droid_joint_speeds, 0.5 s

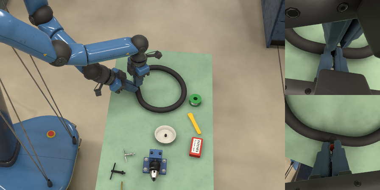R joints -27 34 52 0 -86 167, 570 32 69, 0 0 -100, 64 -77 0, 9. L joints -38 8 71 -49 -56 75, 552 27 32, 73 22 -64, 29 -96 0, 8. Torso joints 815. Base. Camera 702 -1270 1599, -5 63 -78, 99 11 2

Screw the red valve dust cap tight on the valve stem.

[0.00, 0.00, 0.00, 0.00, 0.00, 0.00, 0.81, 0.00, 0.00, 0.00, 0.00, 0.00, 0.00, 0.79, 0.000, 0.000, 0.000, 0.000]
